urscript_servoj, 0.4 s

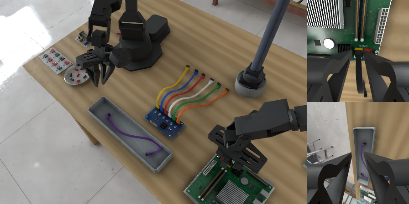R joints 22 -27 135 -9 48 -57, 335 -383 149, 43 5 -90, -90 11 -43, 25. L joints 58 28 83 0 69 -131, 312 71 50, 0 1 -100, -16 -99 -1, 23. Camera 608 101 767, -40 -39 -83, -57 81 -11
servoj([0.3880, -0.4756, 2.3503, -0.1594, 0.8371, -1.0018]) # right
rq_move(159) # right
servoj([1.0090, 0.4944, 1.4505, -0.0034, 1.2089, -2.2923]) # left
rq_move(167) # left

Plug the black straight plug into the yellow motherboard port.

servoj([1.0090, 0.4610, 1.3665, -0.0040, 1.3243, -2.2902]) # left
